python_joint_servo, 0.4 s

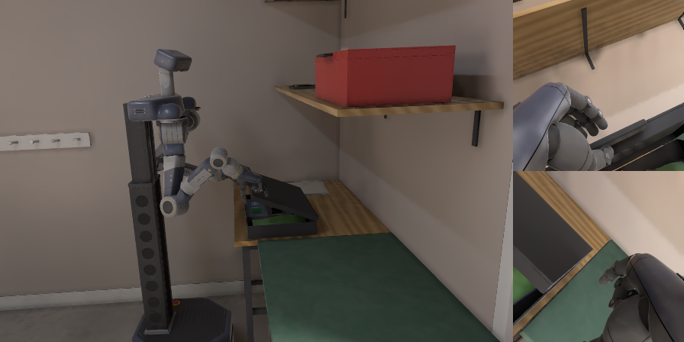R joints 83 12 -55 124 39 -90 -28, 410 -272 213, 16 5 -99, 94 30 17, 54, tips 15 -1 124, 15 94 125, 6 43 74, -10 40 66, -21 39 59. L joints -1 -40 -20 114 -15 20 12, 369 24 207, 77 -40 -50, -52 5 -85, 20, tips 14 -29 124, 21 -65 125, 4 -64 126, -12 -65 122, -28 -67 109. Torso joints 664. Base. Camera 423 -1831 721, 0 97 -25, 100 -1 -4
right.servo_j([1.444, 0.207, -0.958, 2.172, 0.689, -1.578, -0.484])
right.gripper.move(0.054)
right.move_thumb(0.015, -0.001, 0.124)
right.move_index(0.015, 0.094, 0.125)
right.move_middle(0.006, 0.043, 0.074)
right.move_ring(-0.010, 0.040, 0.066)
right.move_little(-0.021, 0.039, 0.059)
left.servo_j([-0.018, -0.690, -0.344, 1.982, -0.264, 0.358, 0.211])
left.gripper.move(0.020)
left.move_thumb(0.014, -0.029, 0.124)
left.move_index(0.021, -0.065, 0.125)
left.move_middle(0.004, -0.064, 0.126)
left.move_ring(-0.012, -0.065, 0.122)
left.move_little(-0.028, -0.067, 0.109)
torso.move(0.664)
base.move(0.000, 0.000, 0.000)

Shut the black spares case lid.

right.servo_j([1.443, 0.209, -0.958, 2.172, 0.690, -1.579, -0.482])
right.gripper.move(0.055)
right.move_middle(0.006, 0.044, 0.074)
left.servo_j([0.094, -0.717, -0.374, 1.789, -0.302, 0.625, 0.133])
left.gripper.move(0.018)
left.move_thumb(0.015, -0.032, 0.124)
left.move_middle(0.004, -0.065, 0.126)
left.move_ring(-0.013, -0.065, 0.122)
left.move_little(-0.027, -0.067, 0.109)
